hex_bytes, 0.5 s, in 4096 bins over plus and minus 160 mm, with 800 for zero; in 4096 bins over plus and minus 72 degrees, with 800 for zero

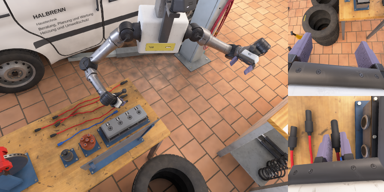R -28 1184 681, 55 77 32, 64 -14 -75, 20. L 662 787 741, -65 55 -53, -47 27 84, 94. Camera 1263, 9 84 53, 99 -11 0

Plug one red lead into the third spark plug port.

8748FA61D83267365EFFF800800800800800800000
